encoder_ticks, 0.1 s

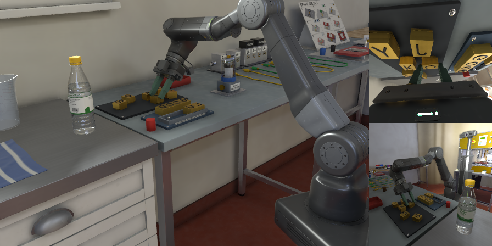R joints -24 46 48 40 87 -92, 598 341 899, -26 59 -77, -92 -40 0, 39. Torso joints 274. Base. Camera -614 684 1274, 88 -32 -36, -35 -94 -3
1775,2571,2595,2503,3033,1001,39,274,0,0,2048

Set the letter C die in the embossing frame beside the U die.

1775,2568,2587,2502,3042,1008,0,274,0,0,2048
